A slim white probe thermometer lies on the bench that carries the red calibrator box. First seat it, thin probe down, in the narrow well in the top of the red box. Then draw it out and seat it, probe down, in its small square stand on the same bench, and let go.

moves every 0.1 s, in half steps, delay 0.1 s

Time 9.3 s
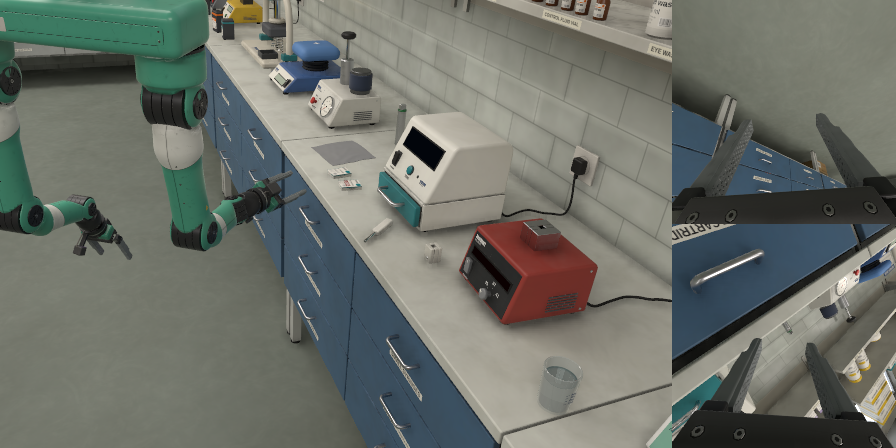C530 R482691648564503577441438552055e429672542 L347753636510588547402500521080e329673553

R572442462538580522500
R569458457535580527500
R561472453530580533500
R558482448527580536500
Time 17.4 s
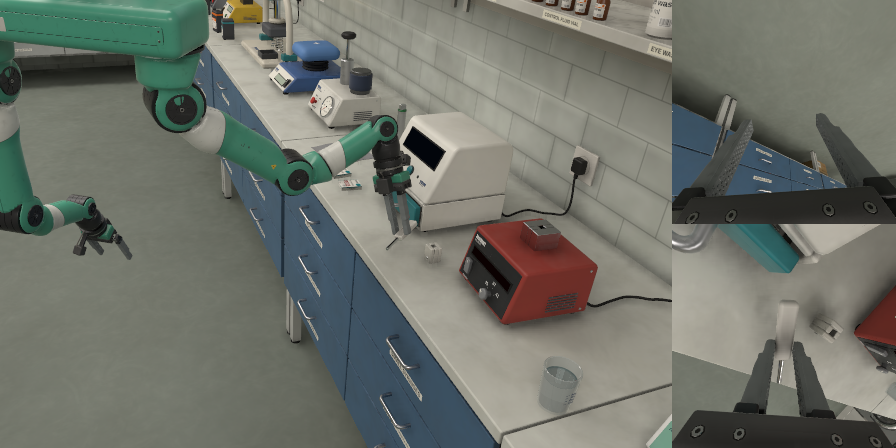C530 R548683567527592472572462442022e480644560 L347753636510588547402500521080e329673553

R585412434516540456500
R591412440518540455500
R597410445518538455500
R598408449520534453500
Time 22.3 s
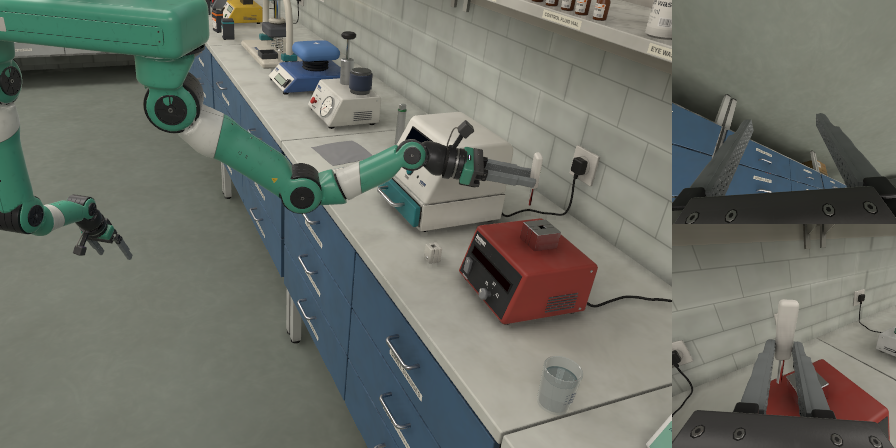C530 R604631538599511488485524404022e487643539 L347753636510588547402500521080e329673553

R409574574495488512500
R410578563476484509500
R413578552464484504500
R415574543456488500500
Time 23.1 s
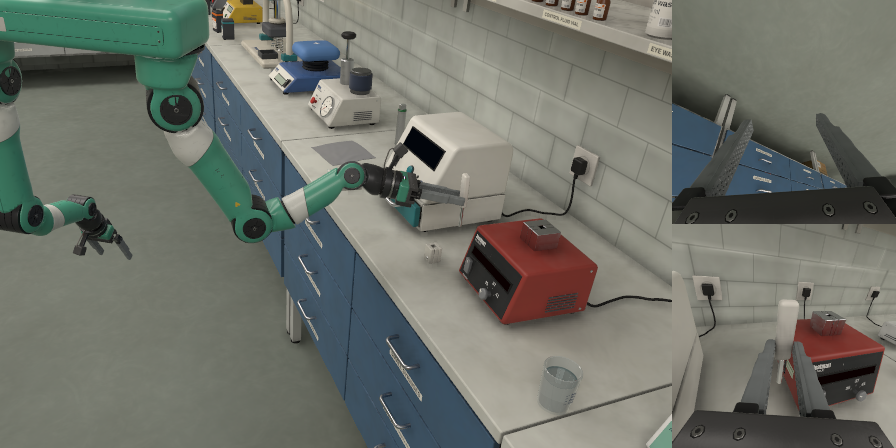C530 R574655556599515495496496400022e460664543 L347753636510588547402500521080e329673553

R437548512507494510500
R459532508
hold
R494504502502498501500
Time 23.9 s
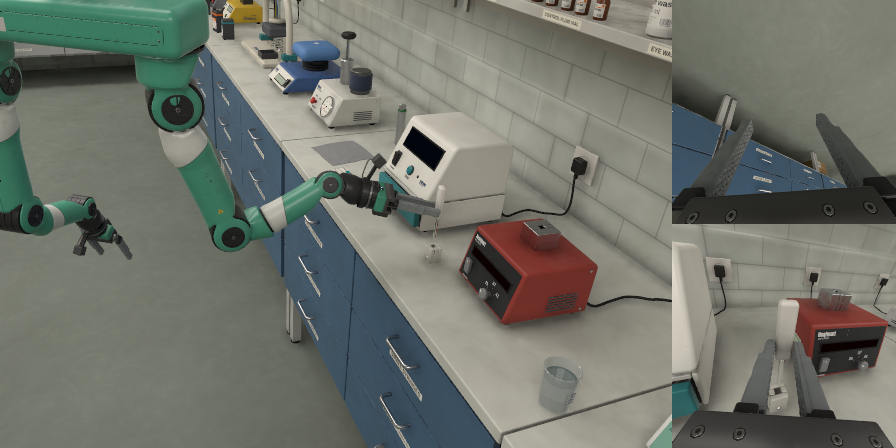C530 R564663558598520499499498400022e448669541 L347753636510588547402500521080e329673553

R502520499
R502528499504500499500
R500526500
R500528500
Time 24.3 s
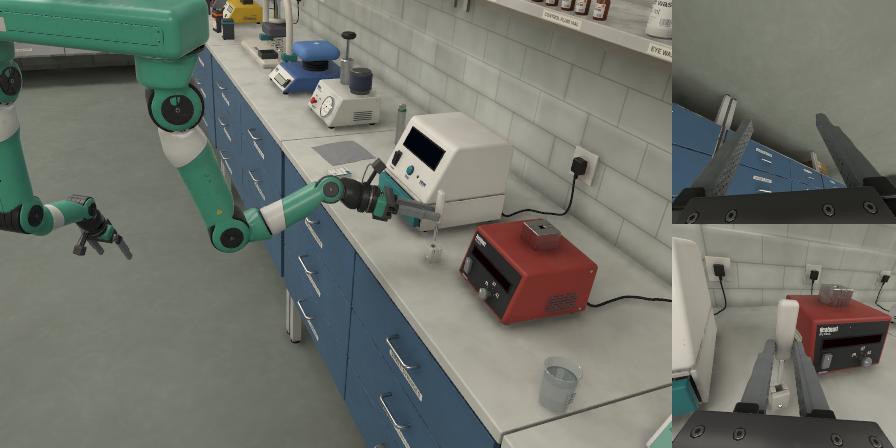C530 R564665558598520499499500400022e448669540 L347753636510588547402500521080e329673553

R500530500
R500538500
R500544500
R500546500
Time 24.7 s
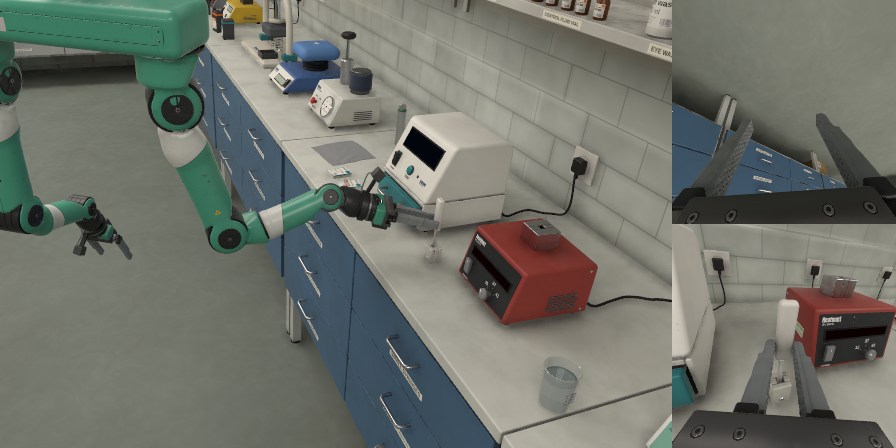C530 R564671558598520499499500400022e447670540 L347753636510588547402500521080e329673553

R498542501
R498534501
R500524500
hold
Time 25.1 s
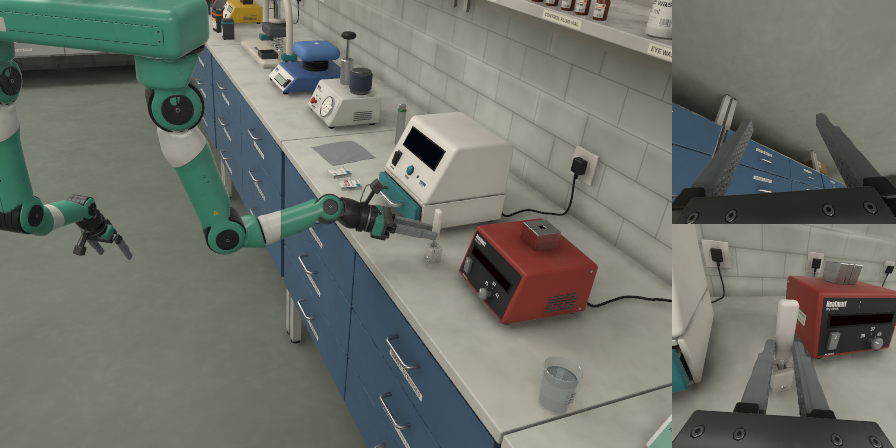C530 R564678558598519499499500400022e446670540 L347753636510588547402500521080e329673553

hold
hold
hold
R498502501500502500526
hold
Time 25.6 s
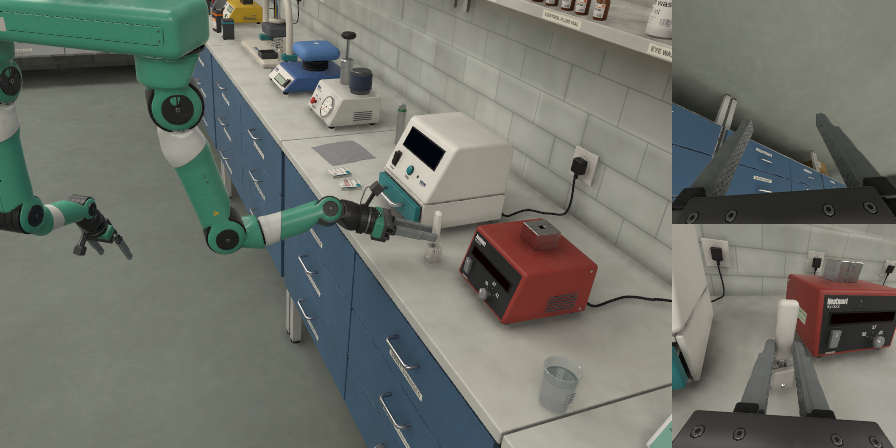C530 R564679558598519499499500400022e446670539 L347753636510588547402500521080e329673553

hold
R500500500
hold
hold
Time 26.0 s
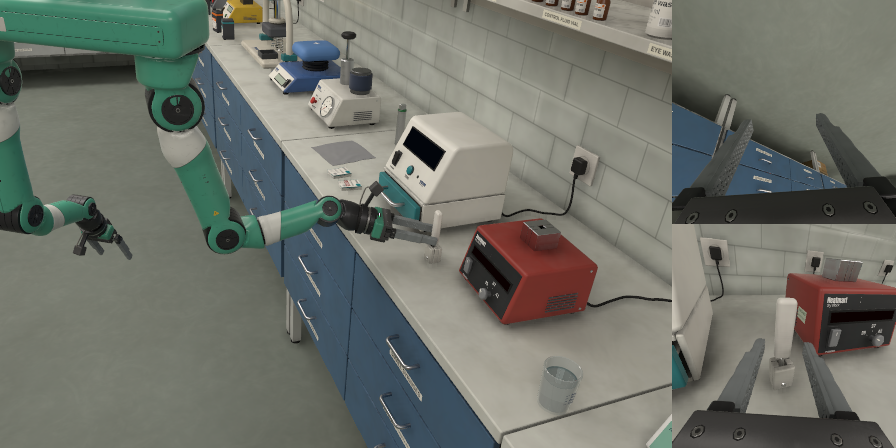C530 R564679558598519499498500400048e446670540 L347753636510588547402500521080e329673553

R492496500
R473488500
R451478502
R434470501
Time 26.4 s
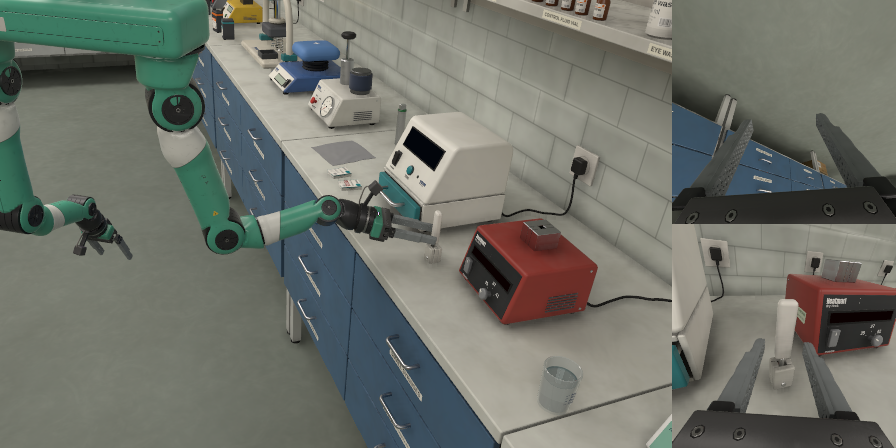C530 R563678558598519498498500400048e444670539 L347753636510588547402500521080e329673553

R420464502
R411458501
R421462502
R448474500
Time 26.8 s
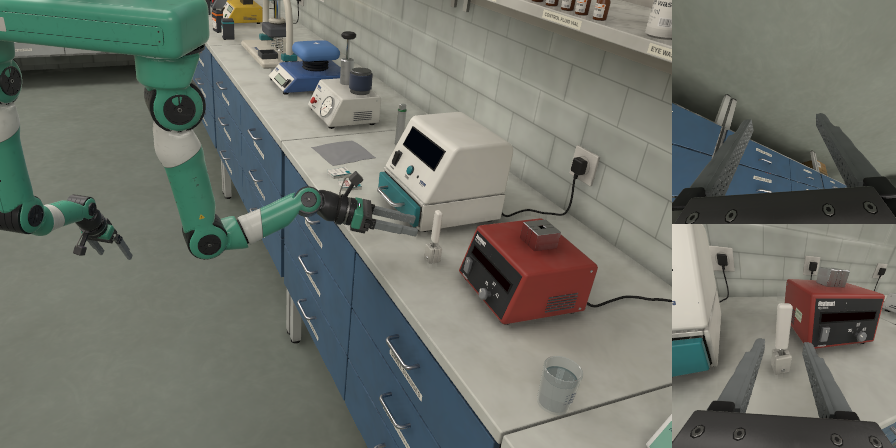C530 R550673558598520499498500400048e434672536 L347753636510588547402500521080e329673553

R479490500500500500500
hold
R500500500
hold
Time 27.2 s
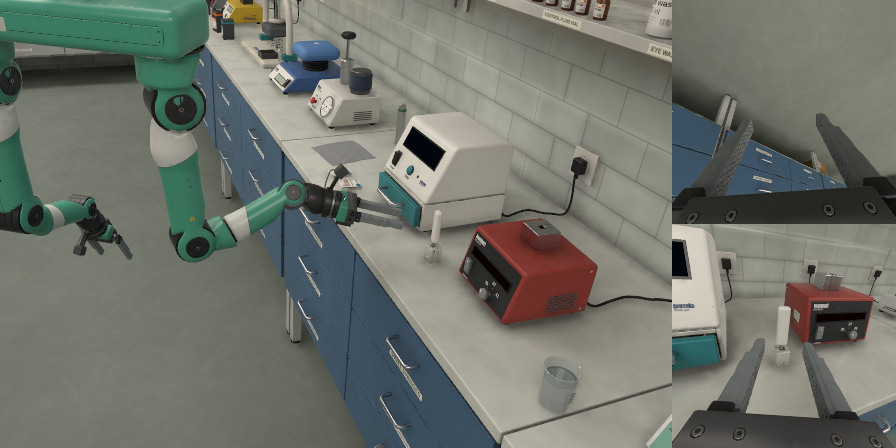C530 R544669558598520499499500400048e430673534 L347753636510588547402500521080e329673553

hold
hold
hold
hold
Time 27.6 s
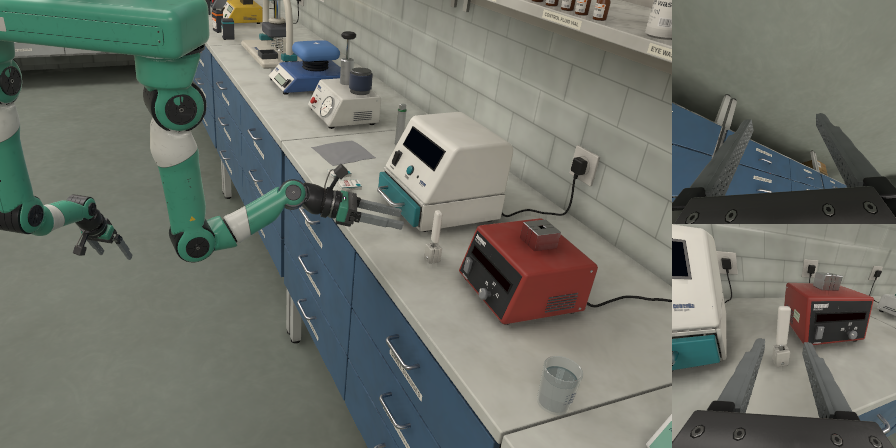C530 R544669558598520499499500400048e429673534 L347753636510588547402500521080e329673553

hold
hold
hold
hold
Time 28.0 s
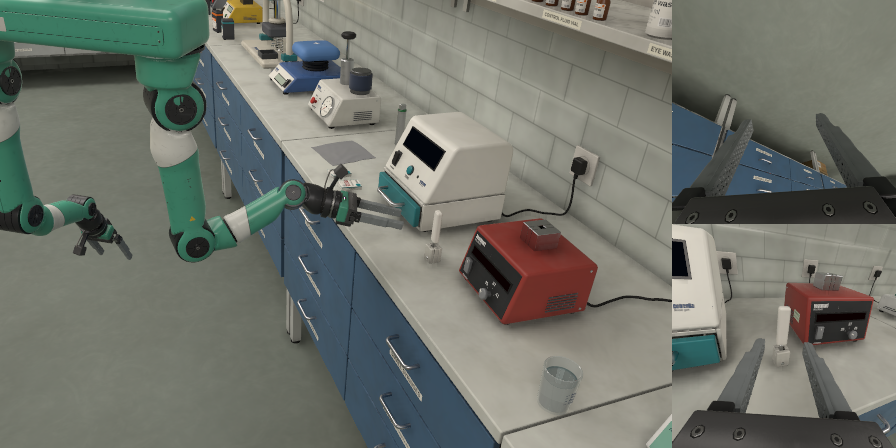C530 R544669558598520499499500400048e429673534 L347753636510588547402500521080e329673553

hold
hold
hold
hold
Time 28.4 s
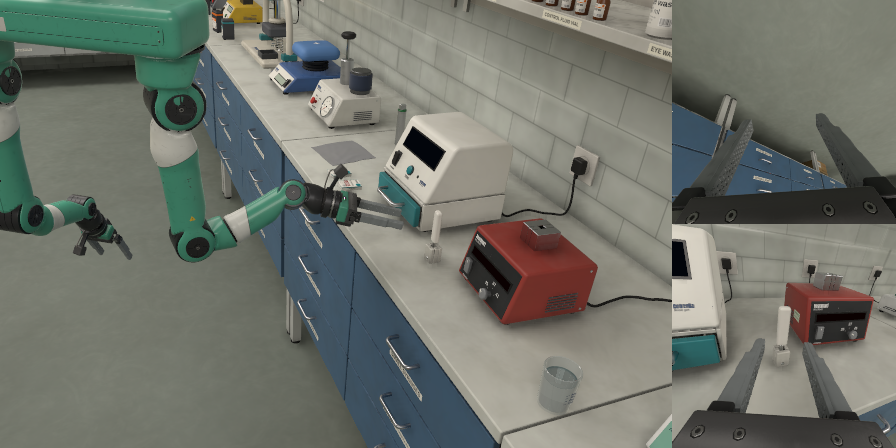C530 R544669558598520499499500400048e429673534 L347753636510588547402500521080e329673553

done
